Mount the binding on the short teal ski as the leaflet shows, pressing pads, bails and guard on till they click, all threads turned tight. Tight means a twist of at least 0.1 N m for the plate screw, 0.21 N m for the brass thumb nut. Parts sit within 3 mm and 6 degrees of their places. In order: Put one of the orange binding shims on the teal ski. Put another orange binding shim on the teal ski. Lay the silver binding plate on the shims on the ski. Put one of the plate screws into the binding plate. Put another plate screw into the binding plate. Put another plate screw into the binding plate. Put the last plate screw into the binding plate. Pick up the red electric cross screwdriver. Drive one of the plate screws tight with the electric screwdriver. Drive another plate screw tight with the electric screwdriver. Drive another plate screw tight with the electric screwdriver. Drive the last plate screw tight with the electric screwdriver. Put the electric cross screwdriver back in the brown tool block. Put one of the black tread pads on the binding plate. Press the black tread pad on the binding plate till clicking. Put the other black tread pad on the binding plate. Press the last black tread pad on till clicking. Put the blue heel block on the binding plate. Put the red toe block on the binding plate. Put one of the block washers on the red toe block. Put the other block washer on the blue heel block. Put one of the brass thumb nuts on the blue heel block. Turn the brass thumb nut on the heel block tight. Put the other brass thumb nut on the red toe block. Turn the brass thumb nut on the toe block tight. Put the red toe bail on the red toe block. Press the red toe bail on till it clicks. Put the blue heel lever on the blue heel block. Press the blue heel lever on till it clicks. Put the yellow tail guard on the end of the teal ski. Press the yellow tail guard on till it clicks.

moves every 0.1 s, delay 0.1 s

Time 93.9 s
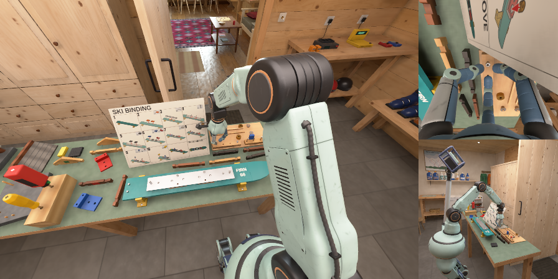C551 R510649373500600500539500592019t500483646i516509647m485509647e533533308 E491552

R499513500
R500514500
R500513500
R500509500
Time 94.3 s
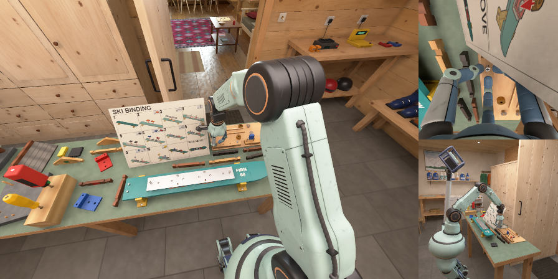C551 R510654373500600500539500592019t500483646i516509647m485509647e532535310 E491552

R500505500
hold
hold
Rt500504500i495498500m505497500
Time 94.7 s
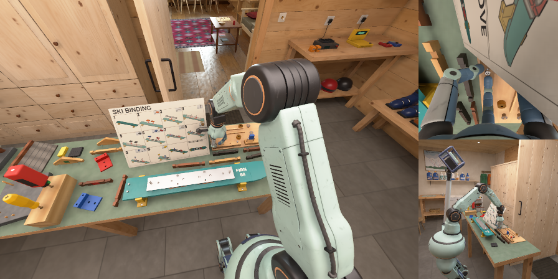C551 R510657373500600500539500592019t500483646i515509647m485508647e532536311 E491552

hold
Rt500504501i495497500m505497500
Rt500504501i495497500m505497500
Rt500505500i495497500m505497500
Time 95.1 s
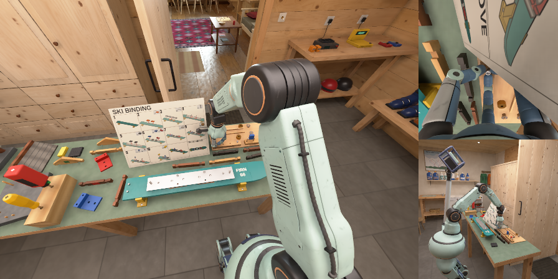C551 R510657373500600500539500592010t500486647i511506647m489506647e532536311 E491552

Rt500502499i498499499m503499499
Rt500505497i494496496m507496496
Ri493496495m507496495
hold
